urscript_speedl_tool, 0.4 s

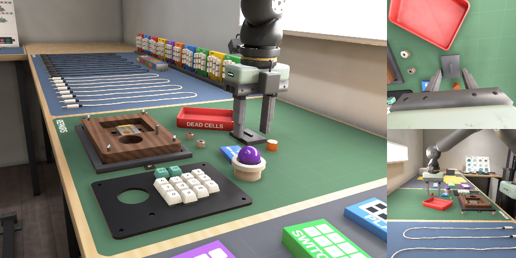R 118 210 603, 0 100 0, 89 0 45, 50. Base. Camera 235, 1 34 94, 100 -3 0

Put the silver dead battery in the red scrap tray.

speedl(in_tool([0.034, -0.071, -0.086, 0.00, 0.00, 0.00]), a=5)
rq_move(139)
set_base([0.000, 0.000, 0.000])
